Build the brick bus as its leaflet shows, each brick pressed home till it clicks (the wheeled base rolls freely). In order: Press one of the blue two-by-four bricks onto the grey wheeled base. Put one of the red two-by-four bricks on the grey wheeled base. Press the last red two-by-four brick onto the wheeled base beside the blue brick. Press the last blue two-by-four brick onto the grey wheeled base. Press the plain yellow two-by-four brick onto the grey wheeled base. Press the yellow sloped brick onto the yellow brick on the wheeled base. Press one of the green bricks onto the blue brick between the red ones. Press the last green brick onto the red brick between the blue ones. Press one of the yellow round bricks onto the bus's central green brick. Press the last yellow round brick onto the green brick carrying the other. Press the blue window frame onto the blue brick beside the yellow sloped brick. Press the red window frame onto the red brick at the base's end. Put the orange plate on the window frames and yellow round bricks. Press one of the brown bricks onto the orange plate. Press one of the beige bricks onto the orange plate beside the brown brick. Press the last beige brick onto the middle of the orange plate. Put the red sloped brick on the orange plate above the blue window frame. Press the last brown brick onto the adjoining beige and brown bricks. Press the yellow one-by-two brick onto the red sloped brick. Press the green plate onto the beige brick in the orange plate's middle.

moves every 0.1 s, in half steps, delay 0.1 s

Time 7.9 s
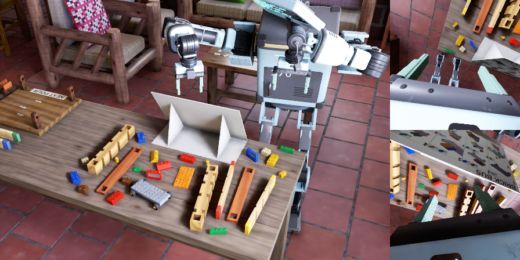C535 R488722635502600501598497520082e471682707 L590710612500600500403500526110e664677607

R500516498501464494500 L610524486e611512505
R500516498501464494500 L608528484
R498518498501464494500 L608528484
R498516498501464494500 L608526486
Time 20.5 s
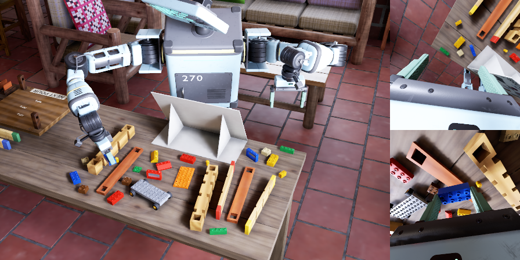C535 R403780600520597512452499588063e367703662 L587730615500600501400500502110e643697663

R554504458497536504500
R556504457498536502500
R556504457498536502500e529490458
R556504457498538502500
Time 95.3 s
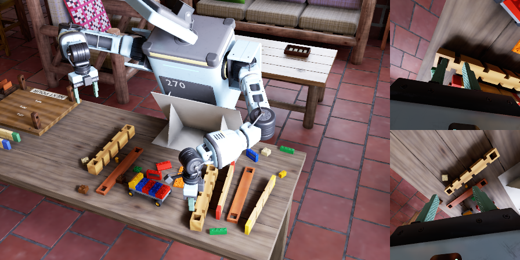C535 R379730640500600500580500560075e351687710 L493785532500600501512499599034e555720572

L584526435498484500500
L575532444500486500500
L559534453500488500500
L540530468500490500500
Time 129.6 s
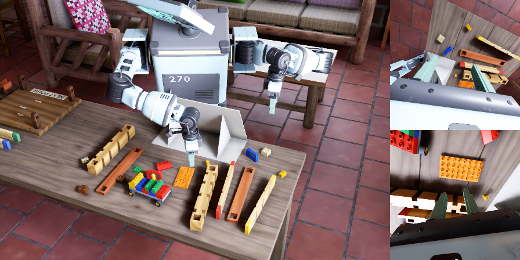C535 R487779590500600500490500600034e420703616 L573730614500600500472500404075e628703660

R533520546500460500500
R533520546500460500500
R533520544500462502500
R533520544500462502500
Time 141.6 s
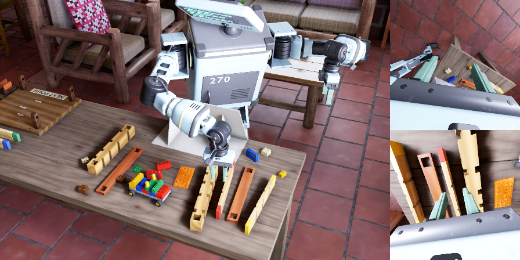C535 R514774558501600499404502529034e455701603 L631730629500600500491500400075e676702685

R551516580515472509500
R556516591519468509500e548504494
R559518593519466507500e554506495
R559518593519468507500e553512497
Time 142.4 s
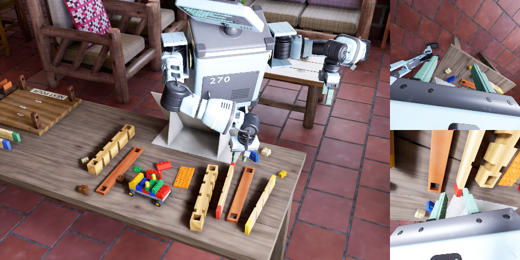C535 R539781596485596523402490480034e475706601 L631730629500600500491500400075e676702685

R559518593524468502500e571530512
R557520593524470502500
R551518584522472500500
R543516568518476499500
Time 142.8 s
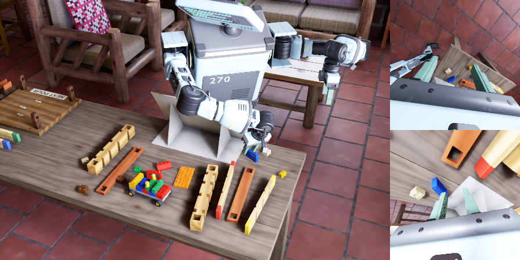C535 R552785616478591535410495457034e489712603 L631730629500600500491500400075e676702685

R530514550514484498500
R519510532508490499500
R508508514
R503508505
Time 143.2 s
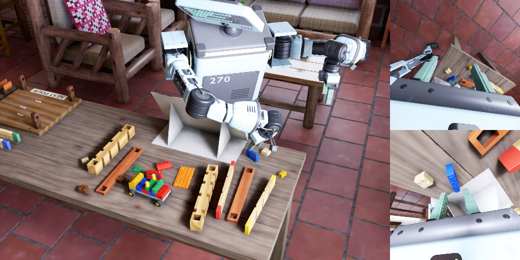C535 R557788625474588540416500447034e498718607 L631730629500600500491500400075e676702685

R500508500
hold
R500500498
hold
R500500500
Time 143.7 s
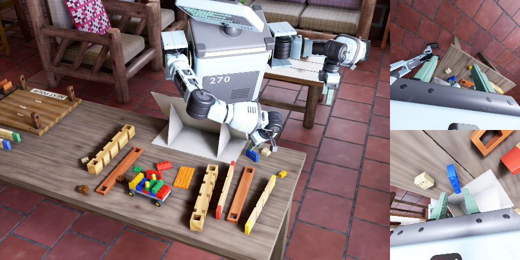C535 R558789625474588540415500447034e499719607 L631730629500600500491500400075e676702685

R496506499502496498500
R494512497502492498500
R494524497500492500500e506506503
R496532499500494500500e509510506
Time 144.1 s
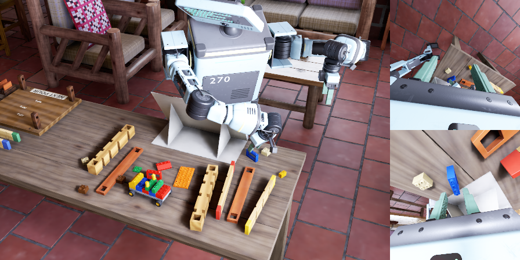C535 R557791625473588540417501444034e499720607 L631730629500600500491500400075e676702685

R498530500
R500522500
hold
hold
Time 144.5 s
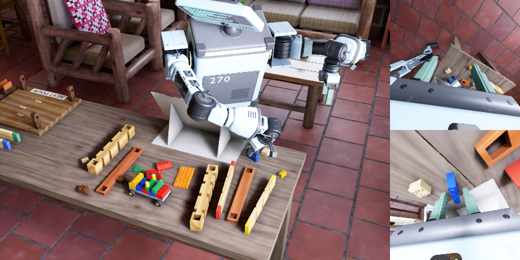C535 R556797625473588540418501442034e500722608 L631730629500600500491500400075e676702685

R500500500500500500466
hold
hold
hold
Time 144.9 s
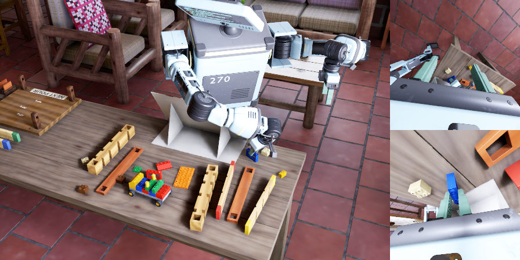C535 R556797625473588540418501442015e500723608 L631730629500600500491500400075e676702685

R500498500
R499492496
R497482491498502500500
R492468476498506500500
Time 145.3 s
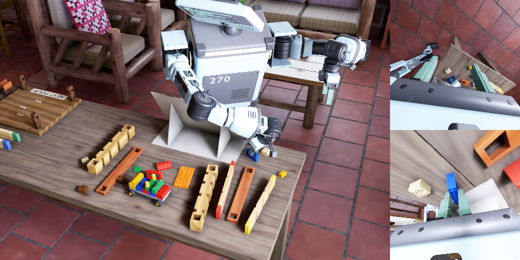C535 R556796624473588540418501442015e500722608 L631730629500600500491500400075e676702685

R485454459498510500500
R478444439498516500500
R470440428496520499500e457458480
R463444419496522499500e454458482
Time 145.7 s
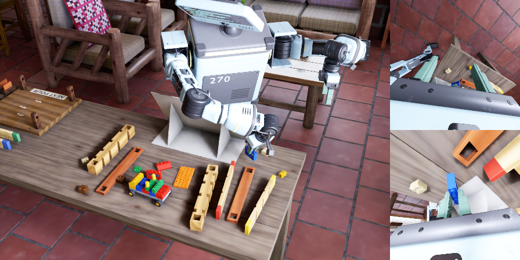C535 R552785614477589540413500450015e494717605 L631730629500600500491500400075e676702685

R458450414496522499500e454466486
R452462411496520499500e455476490
R448474410496520499500e457484493
R440484411498522500500e459492493
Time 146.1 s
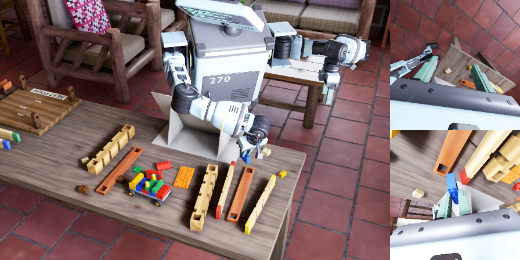C535 R543776596484590541407500464015e484709602 L631730629500600500491499400075e676702685

R434488412498522500500e458494495
R427490417496522499500e456494497
R422492424496522499500e454496498
R416492431498522500500e451496500
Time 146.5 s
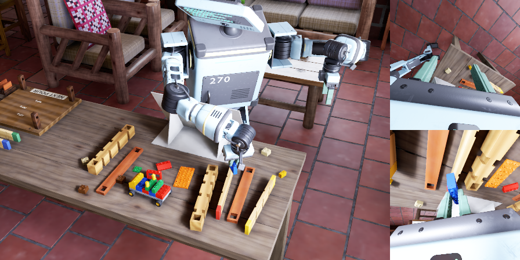C535 R530773580491591541402500478015e475708601 L631730629500600500491500400075e676702685

R411492438500522498500e449496499
R404490447500522498500
R400490457500522500500
R396490468500522500500
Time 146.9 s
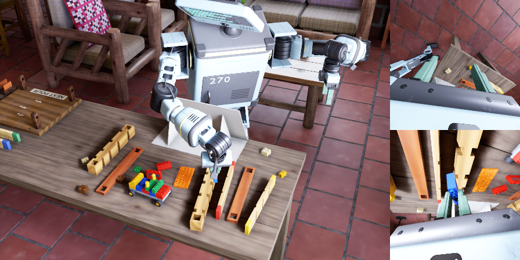C535 R508771565500591541400501497015e464707601 L631730629500600500491500400075e676702685

R394492478500522500500e427492514
R393490488502522500500e424490519
R391490496502522500500e421490525
R391492506502522498500e416494528
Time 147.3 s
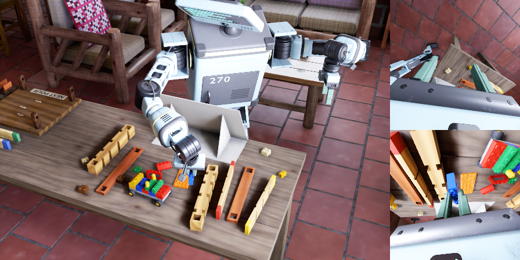C535 R485769561507591542401501513015e448706604 L631730629499600500491500400075e676702685

R392490514502522498500e417492533
R393494522504522499500
R394496527504522499500
R397506533504522501500
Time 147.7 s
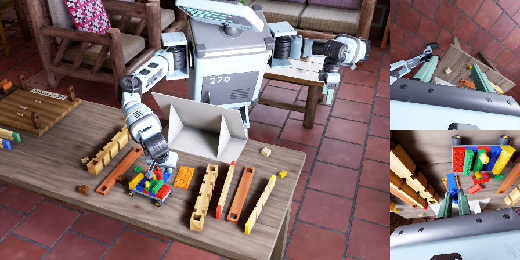C535 R462767565515590541405502530015e430705612 L631730629499600500491500400075e676702685

R401514534504520501500
R411526534506518499500e448506544
R426534532506518499500e459508536
R447530523504514501500
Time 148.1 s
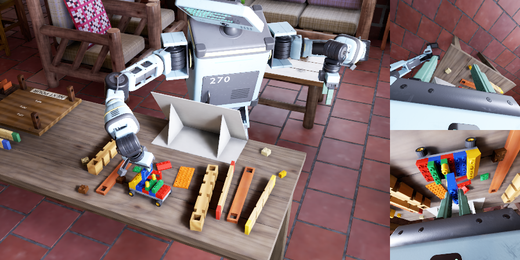C535 R442771573521588542410501544015e416706622 L631730629500600500491500400075e676702685

R467526517502510500500
R485516508
R496510501
hold
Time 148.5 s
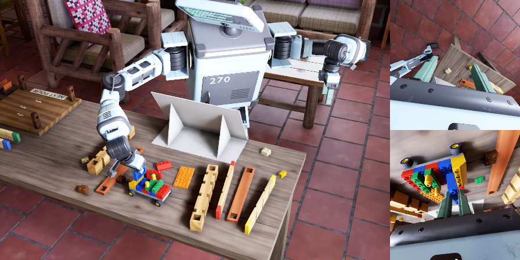C535 R436776576524588542413500549015e412708626 L631730629500600500491500400075e676702685

R502502498
hold
hold
R500508498
R501516496
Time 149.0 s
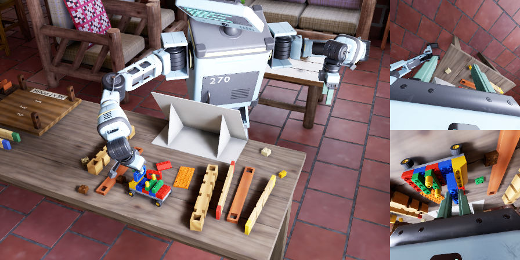C535 R436777575524588542413500549015e412708625 L631730629500600500491500400075e676702685

R501524496
R502524498500498500500
R500520502
R500512502
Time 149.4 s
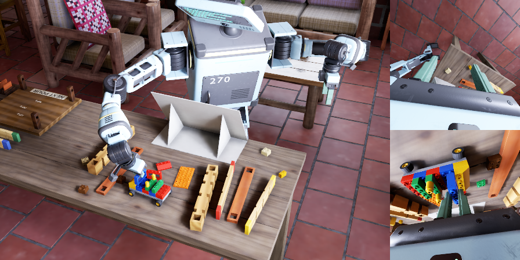C535 R436780575524588542413500549015e413711624 L631730629500600500491500400075e676702685

R499508504
R501506504
R501510504
R499514504
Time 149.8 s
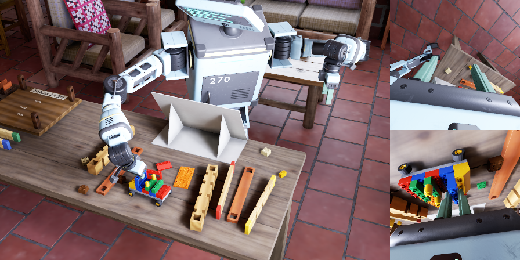C535 R436783575523588542413500548015e413711624 L631730629500600500491500400075e676702685

R499520506
R499526506502500500500
R499524506
R497528506
